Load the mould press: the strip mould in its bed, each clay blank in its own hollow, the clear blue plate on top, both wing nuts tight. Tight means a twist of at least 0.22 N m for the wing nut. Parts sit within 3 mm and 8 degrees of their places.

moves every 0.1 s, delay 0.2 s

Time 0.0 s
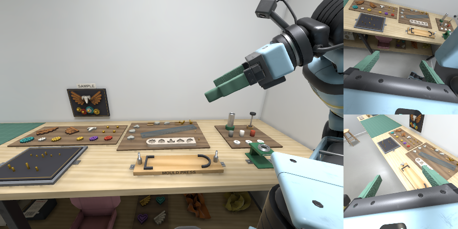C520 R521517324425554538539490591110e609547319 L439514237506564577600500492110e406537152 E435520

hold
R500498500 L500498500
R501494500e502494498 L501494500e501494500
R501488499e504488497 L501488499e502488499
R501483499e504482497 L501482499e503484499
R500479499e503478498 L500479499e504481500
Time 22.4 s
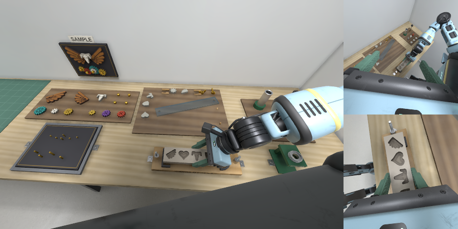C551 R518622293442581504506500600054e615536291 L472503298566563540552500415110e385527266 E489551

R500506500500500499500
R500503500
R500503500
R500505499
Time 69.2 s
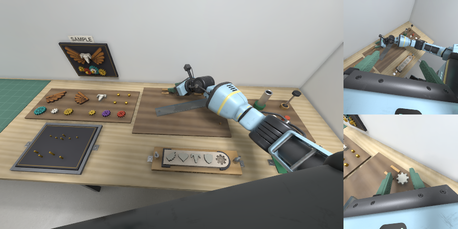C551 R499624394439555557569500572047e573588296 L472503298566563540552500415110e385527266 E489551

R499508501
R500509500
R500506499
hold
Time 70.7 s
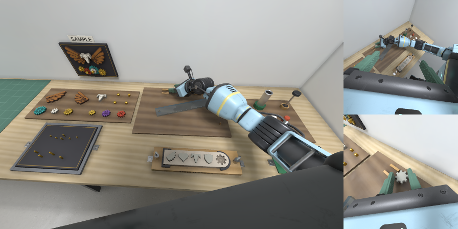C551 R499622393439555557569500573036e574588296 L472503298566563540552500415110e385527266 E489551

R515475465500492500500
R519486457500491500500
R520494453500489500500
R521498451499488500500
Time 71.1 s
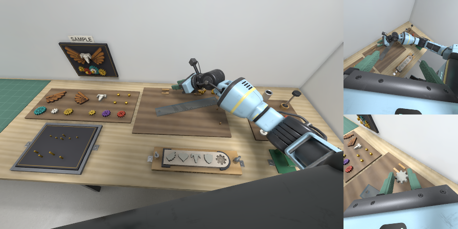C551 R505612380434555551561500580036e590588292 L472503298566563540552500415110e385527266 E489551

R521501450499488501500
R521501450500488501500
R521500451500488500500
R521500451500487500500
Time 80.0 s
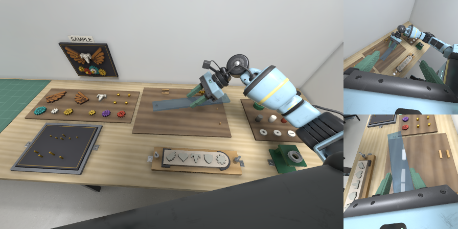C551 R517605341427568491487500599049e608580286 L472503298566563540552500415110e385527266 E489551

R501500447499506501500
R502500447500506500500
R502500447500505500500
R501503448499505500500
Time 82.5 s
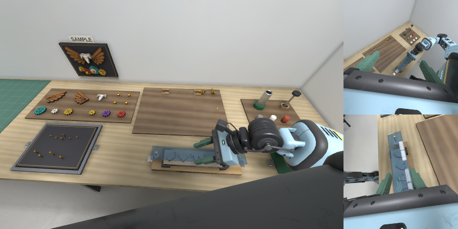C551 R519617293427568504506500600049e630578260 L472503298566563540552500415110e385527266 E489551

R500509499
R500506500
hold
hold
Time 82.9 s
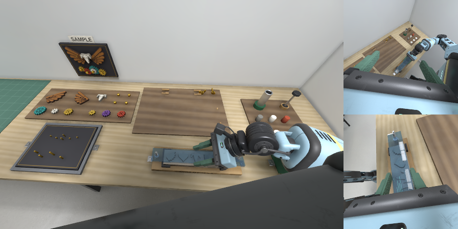C551 R519621293427568504506500600049e629580260 L472503298566563540552500415110e385527266 E489551

hold
R500500500500500500510
hold
hold
hold
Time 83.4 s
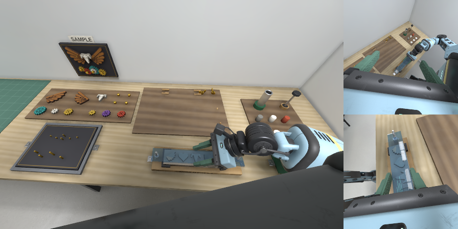C551 R519622294427568504506500600059e629580260 L472503298566563540552500415110e385527266 E489551

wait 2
R500497500 L500496499
R500488501e498496495 L500488497501500500500e501489497
R500478502501500500500e496491490 L501478496e501479493
R500474501e495486488 L501473497501500500500e501473490
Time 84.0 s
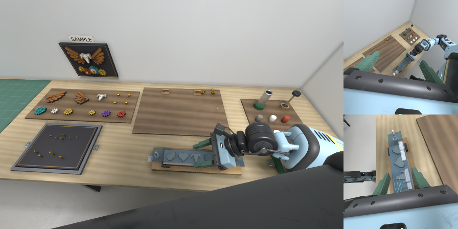C551 R519621293427568504506500600059e629580260 L472502297566564540552500415110e385526266 E489551

R500478499e495487488 L500478500e501476489
R500483500e495488488 L499483502e501480489
R500492498499500500500e495494490 L499492504499500500500e500489492
R500501498e497502493 L499502505e500499498
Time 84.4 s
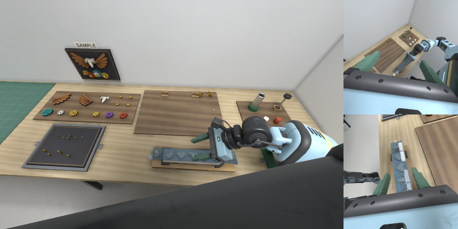C551 R517622301427568505506499600059e625586262 L471503303566563541552501415110e385526268 E489551

R501504498
R500499501500501500500 L500499500500500500500
hold
R500499500500500500500
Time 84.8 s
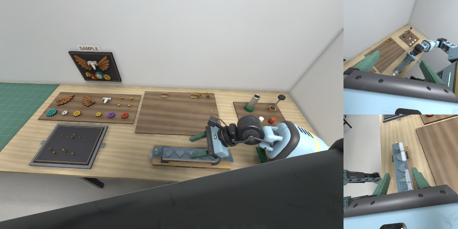C551 R517625303427568504506500600059e624589262 L470506308566563540552500415110e384529270 E489551

R501496502500500500469 L500500500
R502489506500501500500
R505483516500504499500
R511484531500509498500
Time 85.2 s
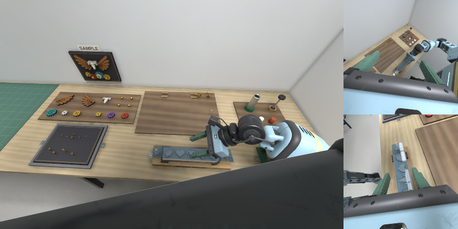C551 R517623304427568505507500600053e624588263 L470506307566563540552500415110e384529270 E489551

R516489544499513497500
R518495551499516496500
R518498553499517496500
R519499553499519496500
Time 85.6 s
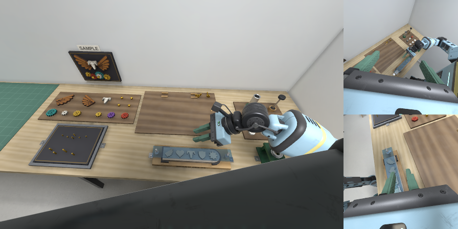C551 R523618319431571515521501598028e623587267 L470506307566563540552500415110e384529270 E489551

R519499553499520496500
R519500553498521495500
R519501552498522495500
R519501552497522496500
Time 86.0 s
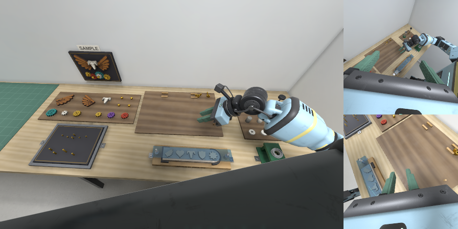C551 R531618342442575531548501588028e618588274 L470506307566563540552500415110e384529270 E489551

R519500552497522496500
R519500552497522496500
R519500551497522496500
R519501551497521497500
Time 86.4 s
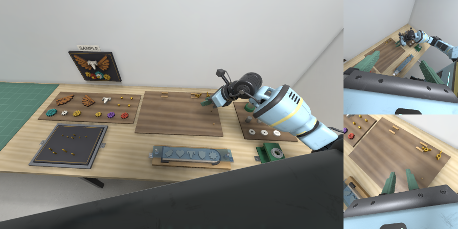C551 R539618364459580544573501568028e609589283 L470506307566563540552500415110e384529270 E489551

R519505549497519497500
R519512547496518497500
R517520543497517498500
R513531535498515499500
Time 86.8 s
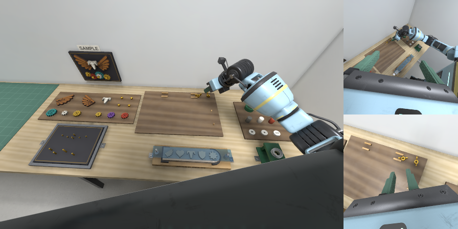C551 R548620386477584549590500543028e596586294 L470506307566563540552500415110e384529270 E489551

R510538525498512499500
R506533515499508499500
R503523508500504499500
R501512503
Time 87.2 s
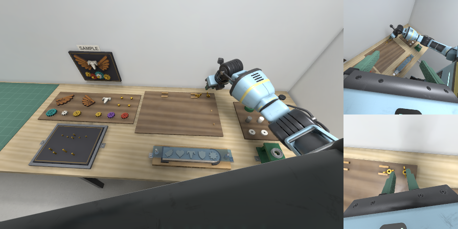C551 R553633400488587548597501524028e584585300 L470506307566563540552500415110e384529270 E489551

hold
hold
hold
R501506500
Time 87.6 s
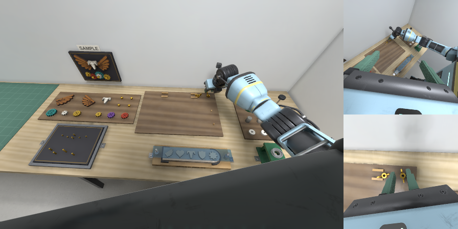C551 R553637401489587549598500521028e582586301 L470506307566563540552500415110e384529270 E489551

R502511500
R501515499
R500516500
R500514500
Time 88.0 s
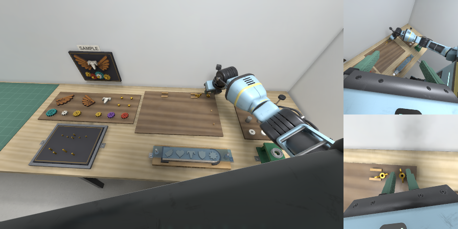C551 R554641401489587549598500521028e582587300 L470506307566563540552500415110e384529270 E489551

R500509500
R500504500
hold
hold
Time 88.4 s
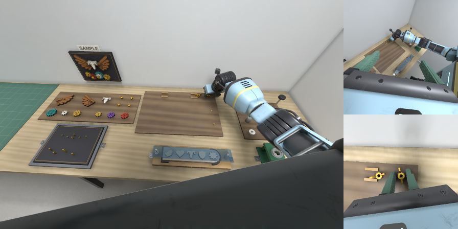C551 R554645401489587549598500522028e580587300 L470506307566563540552500415110e384529270 E489551

R500500500500500500485
hold
hold
hold
hold
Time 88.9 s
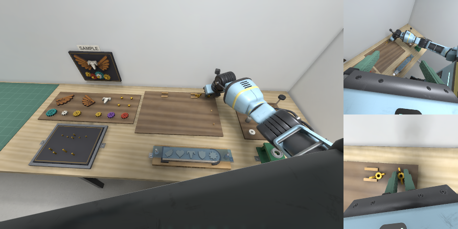C551 R554645401489587549598500522017e580587300 L470506307566563540552500415110e384529270 E489551

R500500500500500500495
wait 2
R500489500500500500504
R500477499500499500500
R500463498500494500500
R500457494499489500500
R501456484499485500500
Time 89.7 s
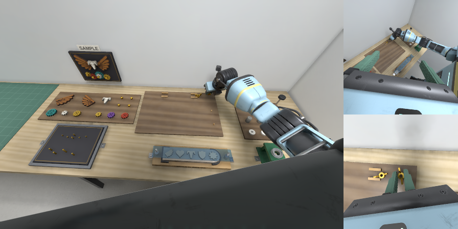C551 R554637400488587549597500525017e584586300 L470506307566563540552500415110e384529270 E489551

R500463473500482500500
R501475461500480500500
R501486453499479500500
R502495448499478500500e536505472
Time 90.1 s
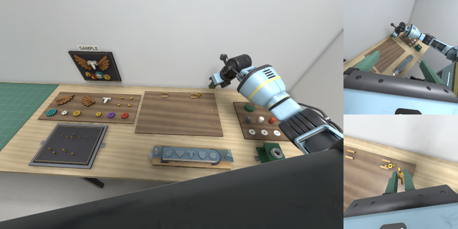C551 R554620390477587544588499548017e598583295 L470506307566563540552500415110e384529270 E489551

R502499447499477501500
R502501447499476501500
R502501447499475500500
R502501446499475500500
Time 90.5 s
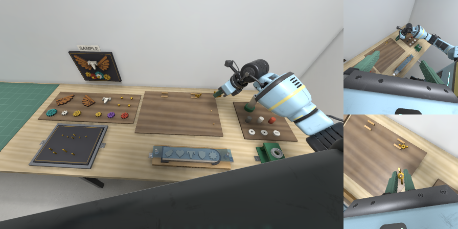C551 R555619367463587533567500574017e613584283 L470506308566563540552500415110e384529270 E489551

R502500447500476500500
R502500446500477500500
R502501447499478500500
R503501447499479500500
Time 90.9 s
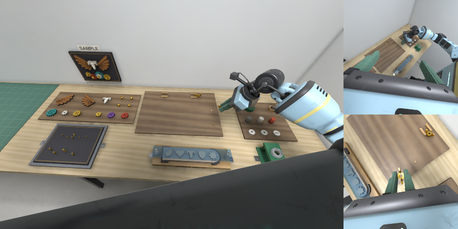C551 R555619344455587519537499593017e625579271 L470506308566563540552500415110e384529270 E489551

R503502448499480501500
R503506450499482501500
R502511455500486500500
R501515469500491500500
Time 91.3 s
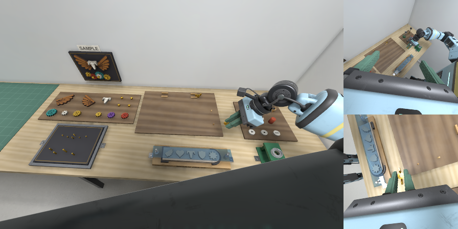C551 R557620322451587504508500600017e634570262 L470506308566563540552500415110e384529270 E489551

R501517483500495500500
R501511494
hold
R500501500
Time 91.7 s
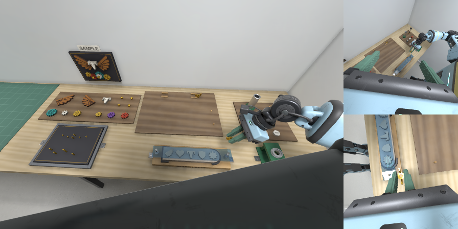C551 R557626313451587500499499600017e637566258 L470506308566563540552500415110e384529270 E489551

hold
R500500500
hold
R499500495
R497501485
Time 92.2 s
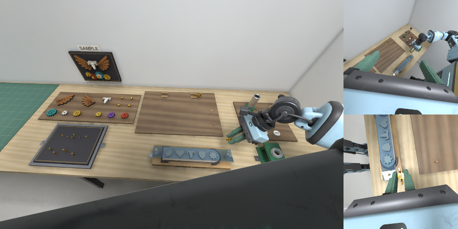C551 R557626313451587500499499600017e637567258 L470506308566563540552500415110e384529270 E489551

R495502477501499500500
R495503476
R496505481
R497506488500500501500
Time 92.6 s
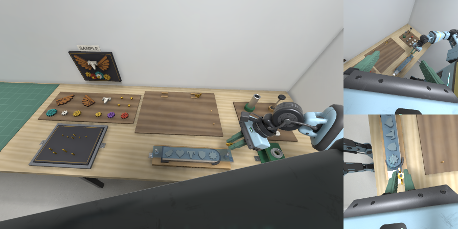C551 R555627304451587501498498600017e639561255 L470506308566563540552500415110e384529270 E489551

R499505493
R500504498
R500504500
R500504500
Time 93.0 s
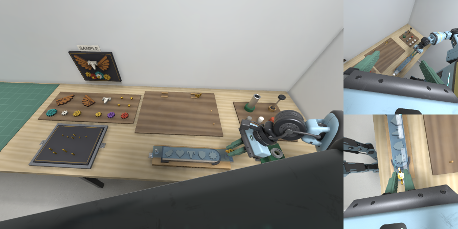C551 R554629301450587501499498600017e640559254 L470506308566563540552500415110e384529270 E489551

R500504500
R500505500
R500506500
R500507500
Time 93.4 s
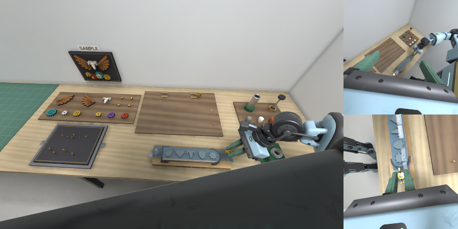C551 R554631301450587501499498600017e639561254 L470506308566563540552500415110e384529270 E489551

R500506500
R501505500
hold
R500501500
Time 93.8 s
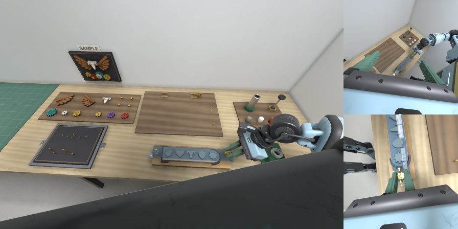C551 R554633301450587501499498600017e639563254 L470506308566563540552500415110e384529270 E489551

hold
hold
R500500500500514499490
R501500501500528499500
R500499501500534500500e504493491
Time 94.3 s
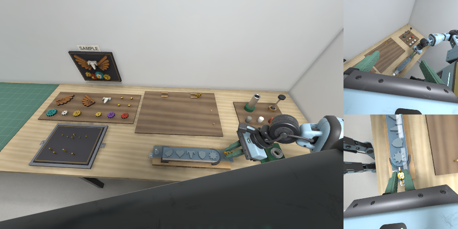C551 R554634301450587501499498600017e639563254 L470506308566563540552500415110e384529270 E489551

R500499501500533501500e502508485
R500499500500530501533e500520481
R500499500500518501500
hold
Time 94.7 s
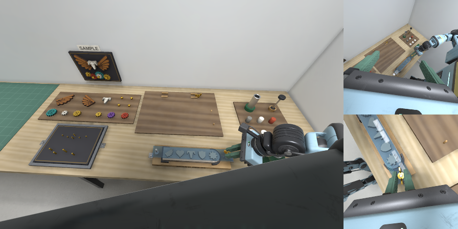C551 R555634302458587525548498588017e640564248 L470506308566563540552500415110e384529270 E489551

hold
hold
hold
R501500500499499497500
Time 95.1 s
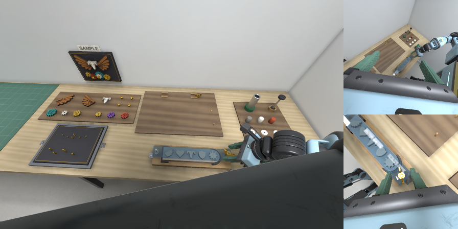C551 R555634302460587529556498583050e640565247 L470506307566563540552500415110e384529270 E489551

R502500500494497491500e491525504
R501499499489495485500
R501499498487493482500
R501498497487492479500
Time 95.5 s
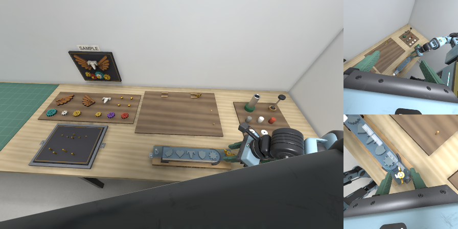C551 R555634302467592523554499584050e637575249 L470506307566563540552500415110e384529270 E489551

R501498495486491476500
R503498491490492481500
R508498485
R510500480499499497500
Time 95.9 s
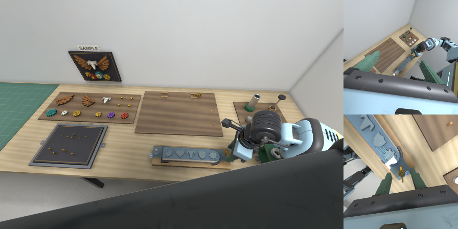C551 R555633300495600502542500591050e625588263 L470506307566563540552500415110e384529270 E489551

R507500480500499499500
R499500484
R491500487
R484501490499499500500
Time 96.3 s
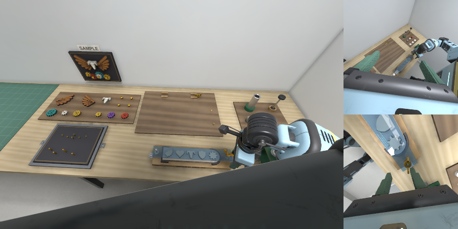C551 R558632293500600500540500592050e628586260 L470506307566563540552500415110e384529270 E489551

R480501495e485515510
R480500503500499501500e485509516
R482500510e486504519
R486500514500499500500e488502517
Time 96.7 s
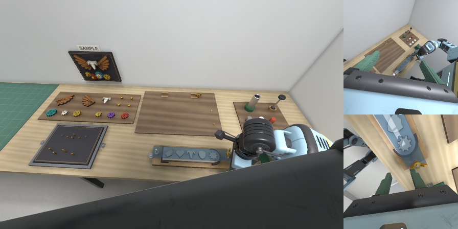C551 R552633290501600500539500592050e622591264 L470506308566563540552500415110e384529270 E489551

R493500517500498500500e492501512
R501500516
R508501514
R515500511501499501500
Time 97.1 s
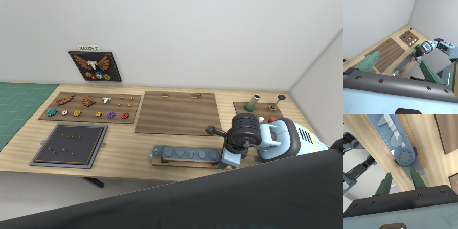C551 R548633295501600499537500593049e619591269 L470506308566563540552500415110e384530270 E489551

R520500505
R521500498500499500500
R520500491500499499500
R515500486
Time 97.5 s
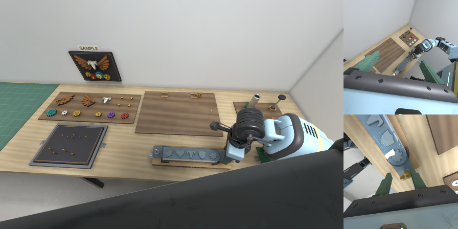C551 R554633298499600500536500593050e625585266 L470506307566563540552500415110e384529270 E489551

R508501483500499500500
R500501483
R493500485
R486500489499499500500
